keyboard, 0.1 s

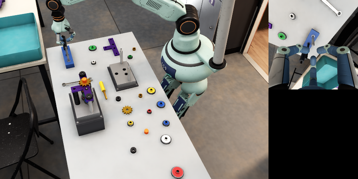R -381 974 1220, 0 100 0, -95 0 -31, 22, tips 0 -20 133, 16 10 132, -16 10 132. Base. Camera 1147, 0 75 67, 100 -1 0

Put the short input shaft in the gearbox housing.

-
